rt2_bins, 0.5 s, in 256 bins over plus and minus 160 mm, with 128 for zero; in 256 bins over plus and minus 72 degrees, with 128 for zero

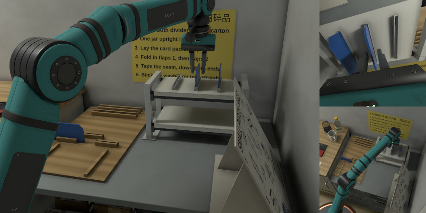R 906 2 244, 9 4 -100, -46 89 0, 26. Base. Camera 33 -552 509, 71 60 -36, 64 -77 -2

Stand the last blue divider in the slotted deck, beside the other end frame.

0 92 160 177 129 130 107 195 128 128 128
